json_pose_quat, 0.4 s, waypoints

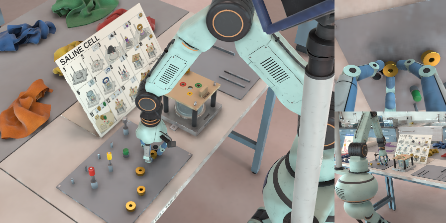R 401 176 20, 0 0 -100, 64 77 0, 27, tips 0 -21 147, 19 11 147, -18 11 147. Base. Camera -181 870 1100, 43 -57 -70, -80 -60 -1
{"arm": {"position": [0.401, 0.176, 0.020], "rotation": [0.000, 0.339, 0.941, -0.001], "gripper": 0.027, "thumb": [0.000, -0.021, 0.147], "index": [0.019, 0.011, 0.147], "middle": [-0.018, 0.011, 0.147]}, "base": [0.000, 0.000, 0.000]}

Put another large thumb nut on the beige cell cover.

{"arm": {"position": [0.400, 0.174, 0.038], "gripper": 0.010, "thumb": [0.000, -0.012, 0.143], "index": [0.009, 0.005, 0.142], "middle": [-0.008, 0.004, 0.143]}}
